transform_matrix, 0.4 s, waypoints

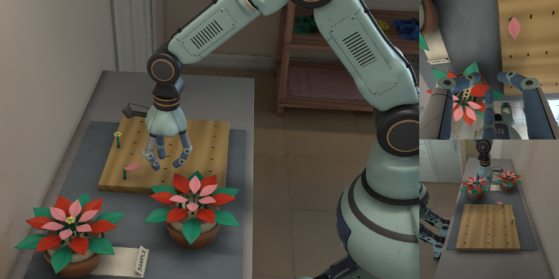R 482 -22 153, 4 6 -100, -61 -79 -7, 37, tips 0 -27 147, 23 13 146, -23 13 147. Base. Camera 318 1021 976, 5 -81 -59, -100 -7 2
matrix: 0.793 -0.608 0.039 0.482 -0.609 -0.791 0.056 -0.022 -0.003 -0.068 -0.998 0.153; gripper: 0.037; thumb: 0.000 -0.027 0.147; index: 0.023 0.013 0.146; middle: -0.023 0.013 0.147
base: 0.000 0.000 0.000

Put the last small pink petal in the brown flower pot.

matrix: 0.332 -0.935 0.124 0.544 -0.943 -0.330 0.040 -0.063 0.003 -0.130 -0.992 0.130; index: 0.022 0.012 0.147
